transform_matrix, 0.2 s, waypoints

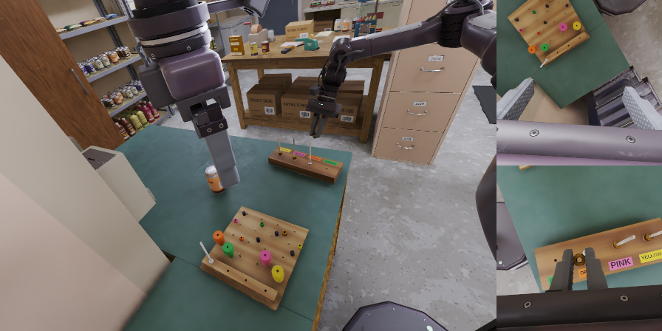R 457 -450 185, 20 46 -86, 92 -40 0, 14. L 504 86 513, 0 0 -100, -71 71 0, 110. Base. Camera 348 277 677, 38 -66 -64, -91 -37 -17
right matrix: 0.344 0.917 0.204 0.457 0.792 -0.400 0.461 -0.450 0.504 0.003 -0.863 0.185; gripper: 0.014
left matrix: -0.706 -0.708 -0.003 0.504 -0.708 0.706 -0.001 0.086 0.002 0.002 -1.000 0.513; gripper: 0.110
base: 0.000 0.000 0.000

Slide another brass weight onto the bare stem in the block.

right matrix: 0.340 0.920 0.196 0.460 0.798 -0.392 0.458 -0.463 0.498 0.000 -0.867 0.182; gripper: 0.000
left matrix: -0.706 -0.708 -0.003 0.504 -0.708 0.706 -0.002 0.086 0.003 0.001 -1.000 0.513
